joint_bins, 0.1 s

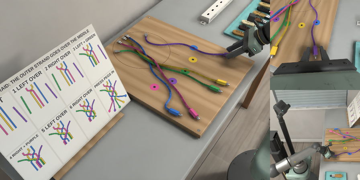R joints -71 -54 -48 135 -54 49 24, 406 -25 23, 63 24 -74, 36 -93 1, 34. Torso joints 244. Camera 184 870 751, 41 -52 -75, -79 -61 0

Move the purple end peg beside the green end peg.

128 128 128 128 128 128 128 78 128
